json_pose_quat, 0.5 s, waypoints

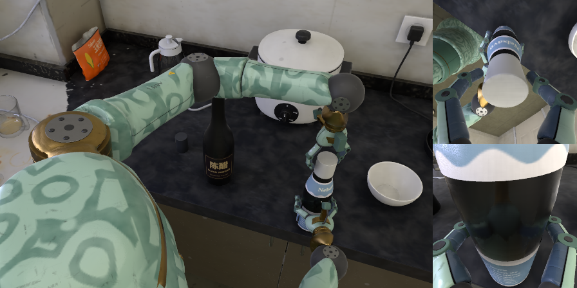R 472 141 83, 47 87 -17, 88 -48 1, 61, tips 0 -35 96, 0 37 97. L 470 138 207, 1 -1 -100, 98 -21 1, 42, tips 0 27 95, 0 -26 96. Camera 64 -225 763, 30 64 -71, 90 -43 -1
{"right": {"position": [0.472, 0.141, 0.083], "rotation": [0.327, -0.658, -0.393, -0.553], "gripper": 0.061, "thumb": [0.000, -0.035, 0.096], "index": [0.000, 0.037, 0.097]}, "left": {"position": [0.470, 0.138, 0.207], "rotation": [0.006, 0.777, 0.630, 0.002], "gripper": 0.042, "thumb": [0.000, 0.027, 0.095], "index": [0.000, -0.026, 0.096]}}

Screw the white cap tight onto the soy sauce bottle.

{"right": {"position": [0.446, 0.096, 0.093], "rotation": [0.332, -0.656, -0.396, -0.551], "gripper": 0.080, "thumb": [0.000, -0.046, 0.097], "index": [0.000, 0.046, 0.097]}, "left": {"position": [0.449, 0.141, 0.269], "rotation": [0.120, 0.765, 0.620, 0.127], "gripper": 0.056, "thumb": [0.000, 0.034, 0.096], "index": [0.000, -0.034, 0.097]}}
